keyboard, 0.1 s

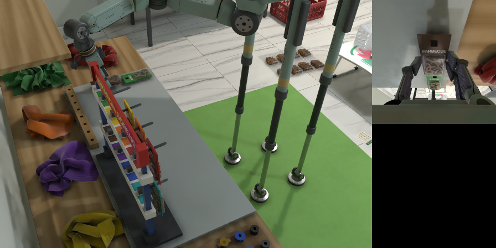R -320 929 1261, 25 96 13, -45 0 89, 57. Base. Camera 1742, 0 68 73, 100 0 0

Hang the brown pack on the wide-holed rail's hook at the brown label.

> d6 r6 s12 k1 j3 x1
